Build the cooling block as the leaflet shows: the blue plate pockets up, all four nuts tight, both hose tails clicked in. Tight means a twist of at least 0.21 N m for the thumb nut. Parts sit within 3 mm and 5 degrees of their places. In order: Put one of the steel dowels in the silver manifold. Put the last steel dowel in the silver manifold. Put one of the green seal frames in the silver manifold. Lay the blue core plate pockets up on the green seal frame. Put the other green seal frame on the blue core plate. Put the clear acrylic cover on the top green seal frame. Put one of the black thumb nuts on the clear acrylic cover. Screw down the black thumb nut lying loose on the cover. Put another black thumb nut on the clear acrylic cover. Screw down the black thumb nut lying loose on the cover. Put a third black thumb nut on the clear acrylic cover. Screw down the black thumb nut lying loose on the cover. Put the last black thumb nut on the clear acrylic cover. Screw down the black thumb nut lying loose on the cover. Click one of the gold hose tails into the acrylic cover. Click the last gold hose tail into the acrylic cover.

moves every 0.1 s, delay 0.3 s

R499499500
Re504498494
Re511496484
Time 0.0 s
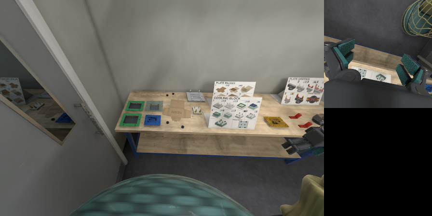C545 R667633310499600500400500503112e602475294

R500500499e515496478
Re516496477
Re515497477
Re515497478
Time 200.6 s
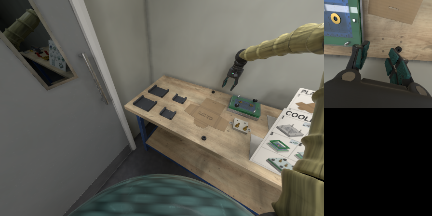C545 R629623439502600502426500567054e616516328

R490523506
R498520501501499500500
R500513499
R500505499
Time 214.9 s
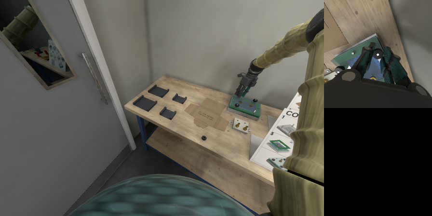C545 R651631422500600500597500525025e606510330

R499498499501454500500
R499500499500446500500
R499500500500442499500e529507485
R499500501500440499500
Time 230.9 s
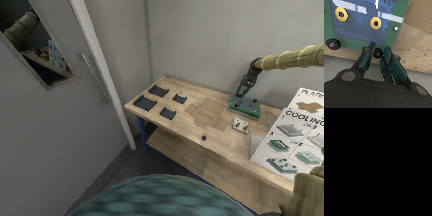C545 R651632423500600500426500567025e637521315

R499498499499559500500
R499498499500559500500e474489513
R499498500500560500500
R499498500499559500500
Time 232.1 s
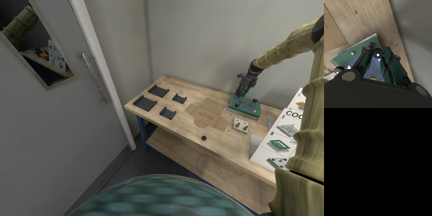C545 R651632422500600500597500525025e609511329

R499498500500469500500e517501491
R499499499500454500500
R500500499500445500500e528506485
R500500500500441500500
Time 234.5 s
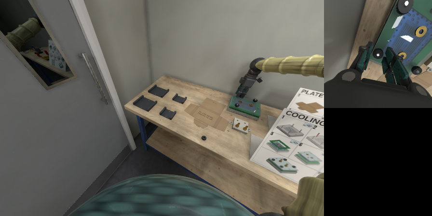C545 R651632423500600500464500407035e649534309

R499499500500512500483
R499499500500524500500e497496501
R499499500500534500500
R499499500500542500500
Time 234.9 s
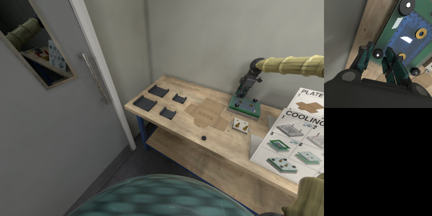C545 R652632422500600500463500407035e649534309

R499499500500545500500e492490504
R499499500500544500500
R499499500500538500500
R499499500500532500500
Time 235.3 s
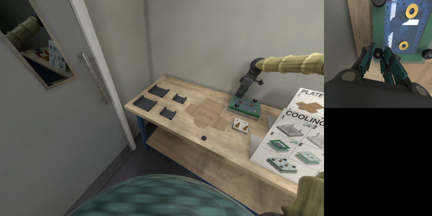C544 R651632423500600500420500440025e647531310

R499499500500531500500e493493503
R499499499500533500500
R499499500500534500500
R499499500499534500500e491493505
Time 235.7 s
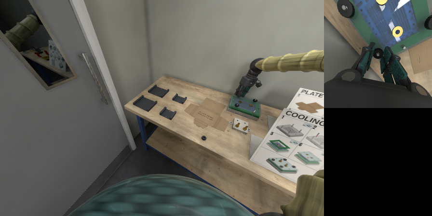C545 R651632423500600500400500491025e643527312

R499499500499534500500
R499499500500534500500
R499499500500534500500
R499499500500535500500
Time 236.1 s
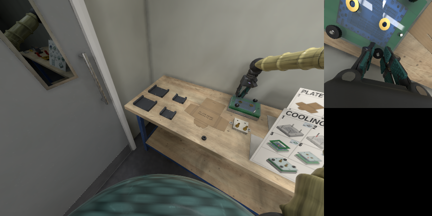C545 R651632422500600500409500541025e640524313

R499499499500535500500e489492505
R499499500500533500500
R499499500500491500500
hold
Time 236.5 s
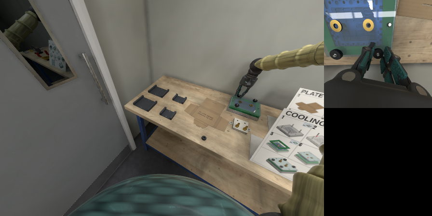C545 R651632423500600500441500581025e634520316

hold
hold
R499499500
R499499500500502500490
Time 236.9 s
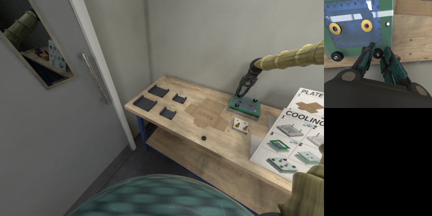C544 R651632423500600500440500580025e634519316

R499499500500509500500
R499499500500516500500
R499499500500517500500
R499499500500513500500
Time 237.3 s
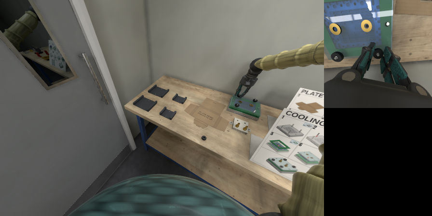C545 R651632423500600500443500582025e634519317

R499499500500507500500
hold
hold
R499499500500505500500
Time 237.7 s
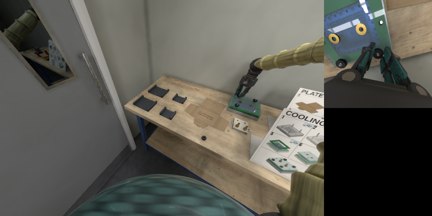C545 R651632423500600500460500592024e631518318

R499499500500509500500
R499499500500509500500
R499499500500508500500
hold
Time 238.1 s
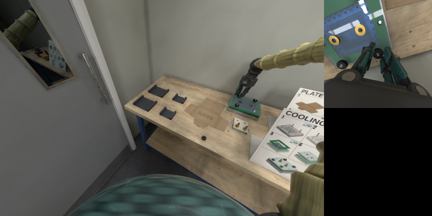C545 R651632423499600500464500593024e631518318

hold
R499499500500502500514
hold
hold
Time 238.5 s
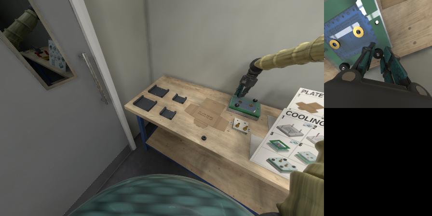C545 R651632423499600500471500596024e629517319

hold
hold
hold
R500493499
R498485498501499499516
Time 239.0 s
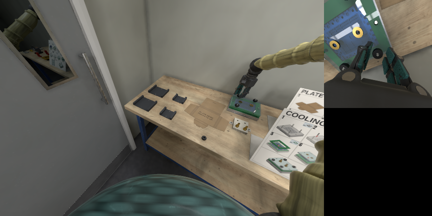C545 R651632423499600500473500596039e629517319

R492477493501495499500e502485487
R483473485500489500500
R472482474499481500500
R464493465499475500500
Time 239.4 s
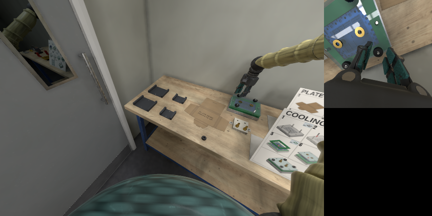C545 R651628422500600500472500596047e629515318

R460500461500472500500e510479470
R459500461500471500500e511483471
R459500462499471500500e509486474
R459500462499471500500
